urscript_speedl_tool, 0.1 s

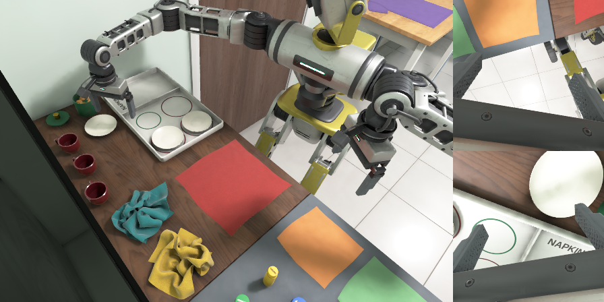R -327 672 725, 1 100 0, -98 1 22, 110. L 306 528 408, 0 100 0, -21 0 98, 110. Base. Camera 750, 4 76 65, 100 -5 0

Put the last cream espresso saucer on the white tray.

speedl(in_tool([0.041, 0.130, 0.056, -0.01, 0.02, 0.12]), a=5) # right
rq_move(0) # right
speedl(in_tool([0.000, 0.000, 0.000, 0.00, 0.00, 0.00]), a=5) # left
rq_move(0) # left
set_base([0.000, 0.000, 0.00])
